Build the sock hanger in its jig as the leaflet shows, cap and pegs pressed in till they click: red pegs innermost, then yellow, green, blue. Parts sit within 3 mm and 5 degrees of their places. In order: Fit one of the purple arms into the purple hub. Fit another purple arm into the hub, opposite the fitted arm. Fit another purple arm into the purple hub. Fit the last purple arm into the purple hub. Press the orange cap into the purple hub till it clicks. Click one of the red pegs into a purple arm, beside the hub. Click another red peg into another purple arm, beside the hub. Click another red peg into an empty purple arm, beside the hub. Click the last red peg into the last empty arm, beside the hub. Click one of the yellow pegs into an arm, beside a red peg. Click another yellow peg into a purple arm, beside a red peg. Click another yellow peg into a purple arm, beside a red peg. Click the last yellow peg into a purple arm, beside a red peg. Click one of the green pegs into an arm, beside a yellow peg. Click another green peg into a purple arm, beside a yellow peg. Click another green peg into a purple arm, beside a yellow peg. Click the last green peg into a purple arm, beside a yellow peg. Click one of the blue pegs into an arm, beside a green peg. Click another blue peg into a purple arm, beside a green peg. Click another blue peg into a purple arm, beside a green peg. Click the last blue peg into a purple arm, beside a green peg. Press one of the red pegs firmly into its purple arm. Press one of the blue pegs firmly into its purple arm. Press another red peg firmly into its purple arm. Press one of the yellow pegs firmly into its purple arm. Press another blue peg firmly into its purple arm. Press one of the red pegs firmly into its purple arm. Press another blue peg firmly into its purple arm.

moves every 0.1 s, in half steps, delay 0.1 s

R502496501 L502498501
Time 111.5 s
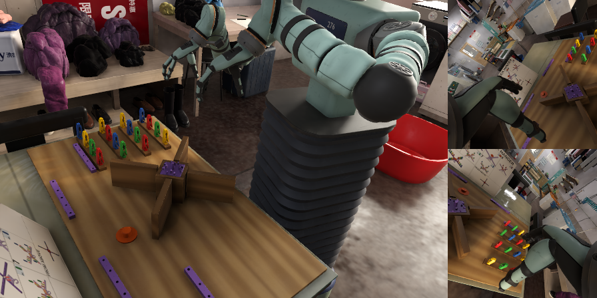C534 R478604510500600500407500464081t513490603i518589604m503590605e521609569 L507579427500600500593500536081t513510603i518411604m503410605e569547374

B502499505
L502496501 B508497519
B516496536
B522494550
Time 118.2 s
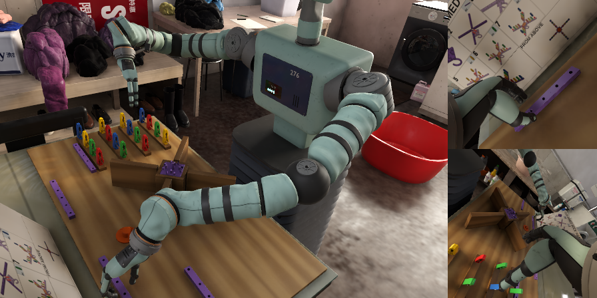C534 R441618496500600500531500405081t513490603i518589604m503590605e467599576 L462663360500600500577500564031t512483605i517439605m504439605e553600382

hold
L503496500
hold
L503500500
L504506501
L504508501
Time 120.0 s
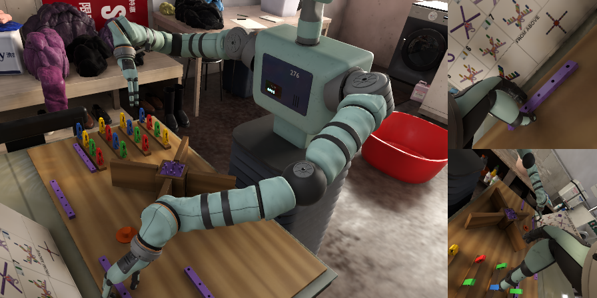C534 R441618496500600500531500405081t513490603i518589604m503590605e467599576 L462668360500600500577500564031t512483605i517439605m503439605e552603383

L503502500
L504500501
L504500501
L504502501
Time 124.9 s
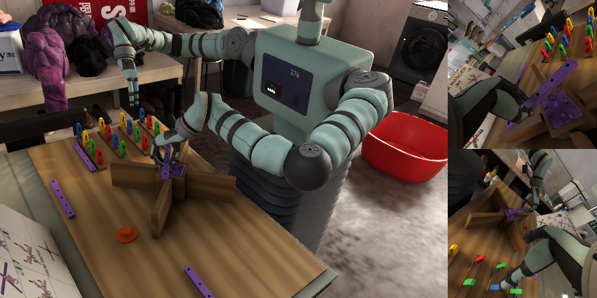C534 R441618496500600500531500405081t513490603i518589604m503590605e467599576 L476634439500600506600500505012t512473605i518449605m503449606e550590380

L520500599504524501500
L518514592503522500500
L515522571503516500500
L510522540503510500500
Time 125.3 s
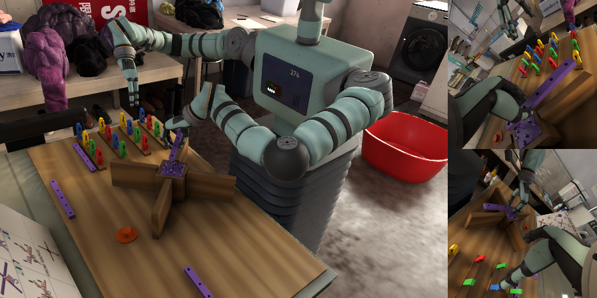C534 R441618496500600500531500405081t513490603i518589604m503590605e467599575 L479636460501600508599500488011t513473604i518449605m503449606e542593389

L507518517
L505512504
L503504500
L503500500
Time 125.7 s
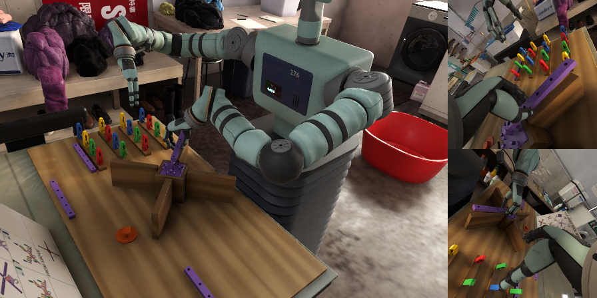C534 R441618496500600500531500405081t513490603i518589604m503590605e467599575 L480640464501600509599500485011t513473604i518449605m503449606e541597392

hold
hold
hold
L504498498500500503500
L504502495500498506500
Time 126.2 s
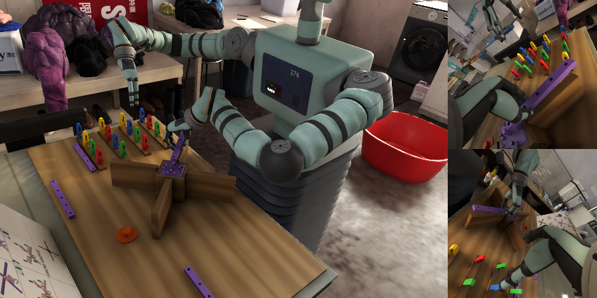C534 R441618496500600500531500405081t513490603i518589604m503590605e467599576 L480640464501600509599500485011t513473604i518449605m503449606e541597392

L505506494500496506500
L505506497
L503502500500500503500
L503500503
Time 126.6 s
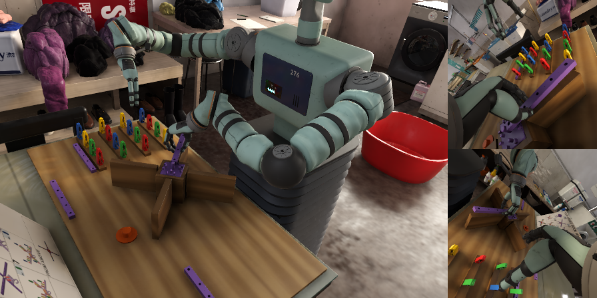C534 R441618496500600500531500405081t513490603i518589604m503590605e467599575 L480642463498600509599503486011t513473604i518449605m503449606e542599391

L503500503
L503500503
hold
L504502501497500500500
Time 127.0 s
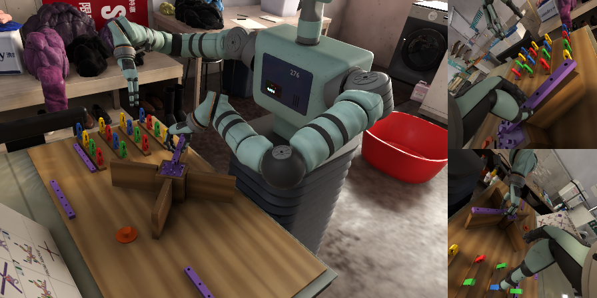C534 R441618496500600500531500405081t513490603i518589604m503590605e467599575 L480643464497600509599504486011t513473604i518449605m503449606e543600391

L504506501492500501500
L502508501490500502500
L502508501490500502500
L504504501
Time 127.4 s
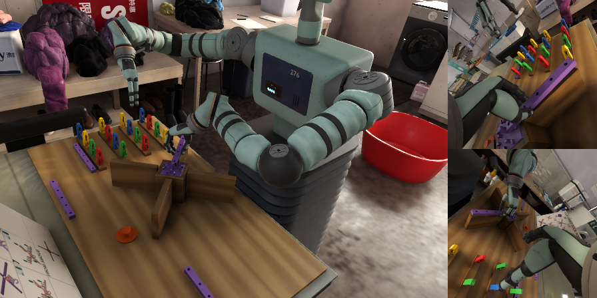C534 R441618496500600500531500405081t513490603i518589604m503590605e467599575 L480645464497600503599504486011t513473604i518449605m503449606e541600393

L503502500494500500500e493492505
L503502500
L503498500500500500500
hold
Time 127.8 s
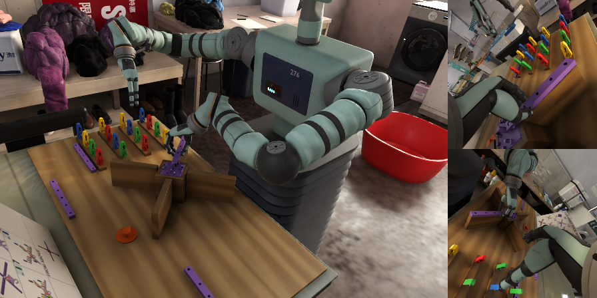C534 R441618496500600500531500405081t513490603i518589604m503590605e467599575 L480646464496600500599504486011t513473604i518449605m503449606e540599394

Lt500490497m501505498
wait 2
Lt500494499i500504499m500503499
L503496500t500499500i500501500m499500500
L503494500t500501500i500499500m500499500
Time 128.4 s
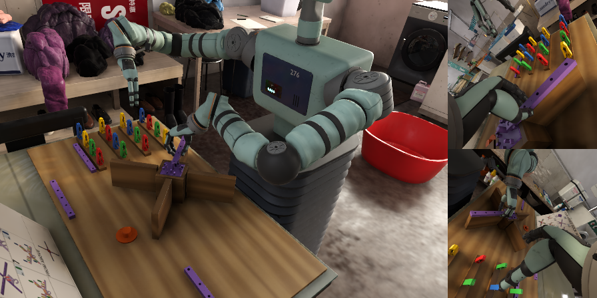C534 R441618496500600500531500405081t513490603i518589604m503590605e467599575 L480646464497600500599503486012t513474605i518449605m504449605e540599394

L503492500t500501500i500498500m500498500
L503480500t500502500i500498500m500498500
L504466495t500502500i500497500m500497500
L508460475500494500500t500507500i500492500m500492500
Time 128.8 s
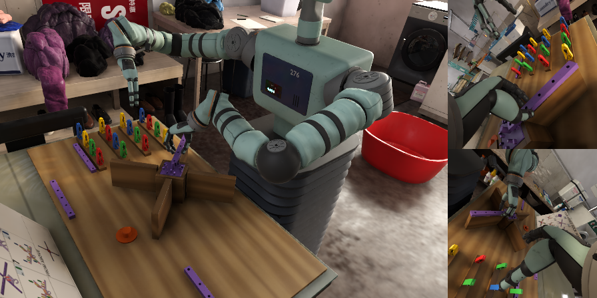C534 R441618496500600500531500405081t513490603i518589604m503590605e467599575 L480643464497600500599503486017t512476605i518447605m503447606e540598394

L515460452500488500500i500493500
L521472423500482500500
L525486403498478499500
L528496397500476497500
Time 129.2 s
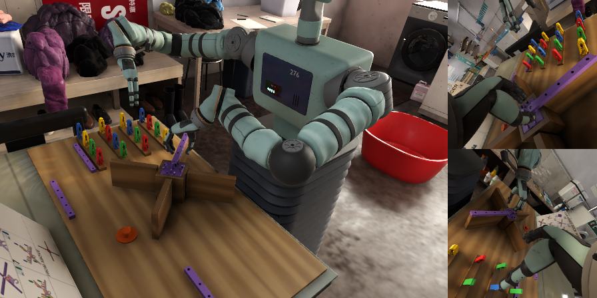C534 R441618496500600500531500405081t513490603i518589604m503590605e467599575 L484636450496600500600504497030t512482605i518439605m503439606e545593386

L526502396500474497500
L526508396498474499500
L528510397498476499500
L527514399501476498500
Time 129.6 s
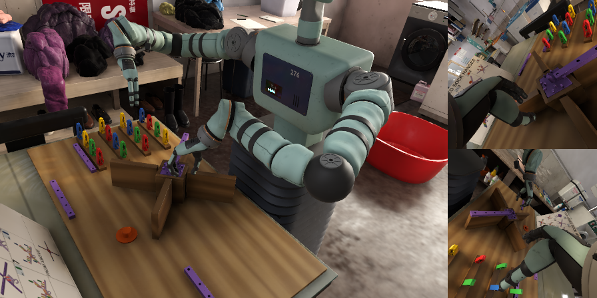C534 R441618496500600500531500405081t513490603i518589604m503590605e467599576 L489638427498600500599502516030t512482605i518439605m503439606e559591374

L525518397501474498500
L528520397498474499500
L527522399498476499500
L525526400500476500500e553494485
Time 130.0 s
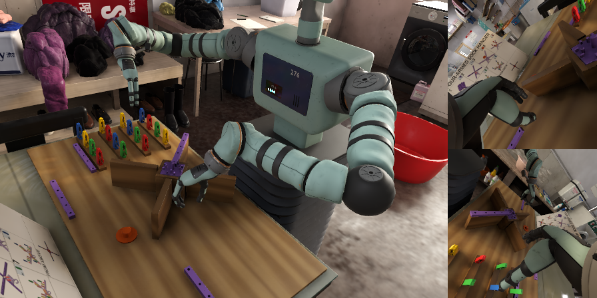C534 R441618496500600500531500405081t513490603i518589604m503590605e467599576 L495642404499600500594501535030t512482605i518439605m503439606e575591367

L527530402500476500500e550496488
L525534403498476499500
L524540407498478499500
L522548416500480500500
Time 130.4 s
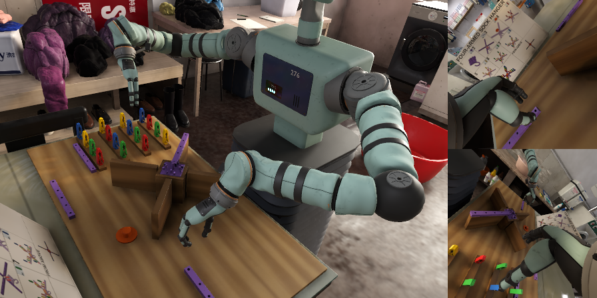C534 R441618496500600500531500405081t513490603i518589604m503590605e467599576 L500650382500600500586500551030t512482605i518439605m503439606e587591364

L519552429500482500500
L514542454500488500500
L507530480
L502516494
